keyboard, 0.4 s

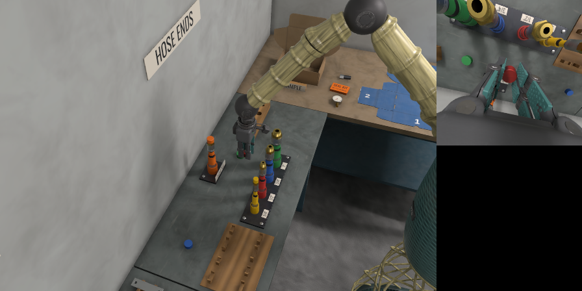R 62 1172 1091, 0 100 -1, -39 -1 -92, 22. Base. Camera 1388, -3 72 69, 100 4 0

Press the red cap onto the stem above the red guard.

> d43 r50 s41 x22
